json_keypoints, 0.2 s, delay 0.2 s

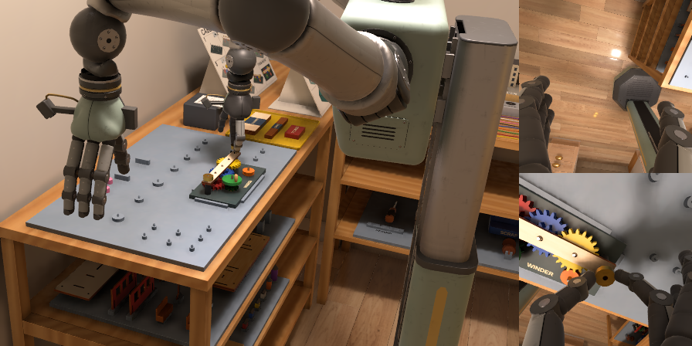R 418 -373 91, 2 -3 -100, 44 -90 4, 21, tips 0 -20 145, 23 89 139, 0 18 147, -23 89 140. L 447 392 326, 0 0 -100, 0 -100 0, 126, tips 0 76 145, 23 -74 147, 0 -74 147, -23 -74 147. Base. Camera 48 1259 806, 16 -89 -43, -98 -21 6
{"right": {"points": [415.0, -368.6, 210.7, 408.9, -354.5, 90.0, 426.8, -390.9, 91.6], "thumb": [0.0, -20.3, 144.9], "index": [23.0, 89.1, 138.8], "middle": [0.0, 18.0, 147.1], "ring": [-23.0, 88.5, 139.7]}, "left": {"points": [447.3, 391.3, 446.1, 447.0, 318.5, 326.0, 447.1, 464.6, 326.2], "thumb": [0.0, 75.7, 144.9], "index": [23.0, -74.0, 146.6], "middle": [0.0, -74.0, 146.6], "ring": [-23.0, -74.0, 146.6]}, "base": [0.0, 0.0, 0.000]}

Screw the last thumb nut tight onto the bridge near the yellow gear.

{"right": {"points": [417.2, -372.8, 203.3, 412.3, -361.9, 83.2, 423.6, -385.0, 83.4], "thumb": [0.0, -15.0, 143.4], "index": [23.0, 88.7, 139.0], "middle": [0.0, 10.7, 145.0], "ring": [-23.0, 88.4, 139.8]}, "left": {"points": [447.3, 391.3, 446.1, 447.0, 318.3, 326.1, 447.0, 464.4, 326.2]}, "base": [0.0, -0.1, 0.000]}
